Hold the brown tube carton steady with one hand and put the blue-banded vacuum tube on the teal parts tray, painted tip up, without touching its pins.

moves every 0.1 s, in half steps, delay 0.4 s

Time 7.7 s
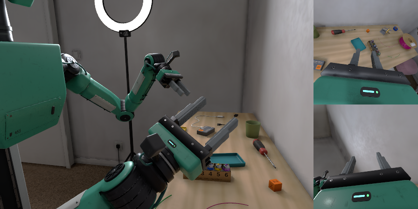C513 R531529354580449531556545430066e411605334 L528543458556561444438486423035e460578537

R500564558509520513500 L507522453509490509500
R497568572499518518500 L509522451509488511500
R491570581489516523500 L509524449509488511500
R489568579484514527500 L509524449509490511500e534480470
R489562573480510529500 L509526449509490511500e535468482
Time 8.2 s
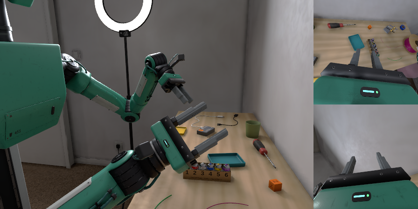C513 R530538365588453509539560430066e409602323 L529548447555569453446486417035e469577527

R486558569478508530500 L509526449509488511500e537462486
R484556563478508530500 L509528449509488511500e537460484
R484552559478508532500 L509530451509490511500e533464482
R484548555478506532500 L509530453509490511500e533462480
R482548555478504532500 L511532451509488511500e532462476
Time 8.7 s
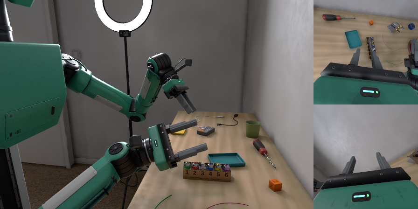C513 R526555386597476503516555418066e412602326 L531554434552578465457488410035e479572518

R479546551478504532500 L511534453509488511500e530462476
R477546548478506532500 L511536455509490511500e527464476
R477548546478504532500 L513538457509490511500e525466476
R477548546478504532500 L513542461509488511500e523468476
R477548544478504532500 L516546465509488511500e521470479
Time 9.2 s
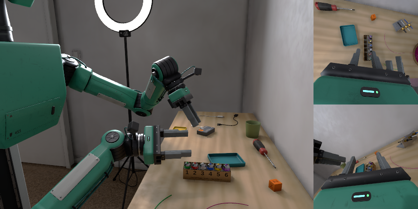C513 R520567401600504499497538408066e417601332 L533562421546586478468493405035e488563509

R475546544478502532500 L516548471509490511500e513482479
R473546542478502532500 L515542479507492510500e507492484
R472542538478502530500 L513536485505492508500e506488496
R480534527483502523500e497510550 L511526491504494506500e508482505
R489522517491500515500e489512541 L508518495e507480514
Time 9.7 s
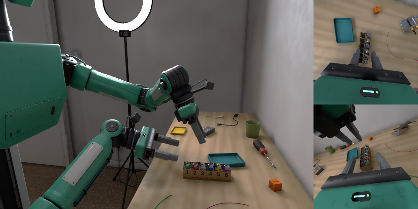C513 R513579413595531491486516402066e422602344 L536573413539592490479498402035e493557500

R497512508496500506500e488510525
hold
hold
L504504496
hold
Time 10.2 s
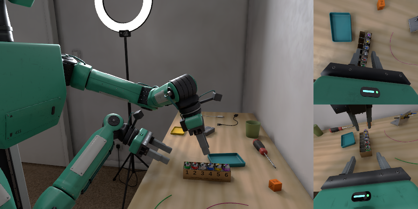C513 R508585419588546485483500401066e422604354 L538579411535593494483500401035e495554498

L504504496
R504506498 L506504494
R506508498 L508506493
L506506494
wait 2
R514514499 L508508495500500502500
R528526498498500500500 L512516493
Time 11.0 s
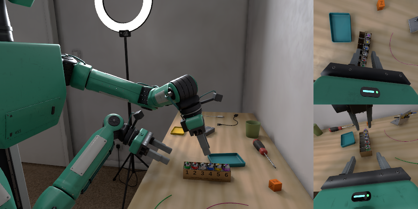C513 R508586419588546485483500401066e422604354 L538579411535593494483500401035e495554497

R546536495 L517526489
R556540492e508494497 L517534489
R556536492e510494495 L513538491
R546528493e508496497 L510538493
R532520496 L506534496
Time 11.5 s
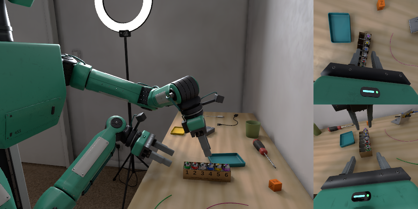C513 R512589419588545485483500401066e423603354 L539581410535594494483500401035e495555496

R522514497500498500497 L504528496
R512508499500500500496 L502522496
R506506500500500500500 L504516498
R504504500500500500497 L504508498
hold
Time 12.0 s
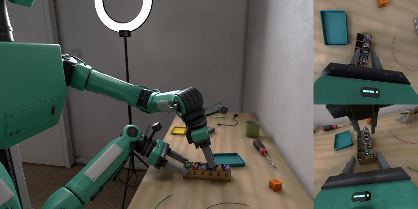C513 R523596417588545485483500401066e426601353 L541590409535594494483500401035e493558496

R502502500500500500497
hold
R502504500500500500497
hold
R504504500500500500497
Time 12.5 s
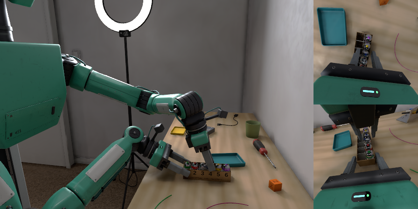C513 R524597417588545485483500401056e427601353 L541592409535594494483500401035e493559496

hold
hold
L504504496500502502497
hold
L504504496500500500500
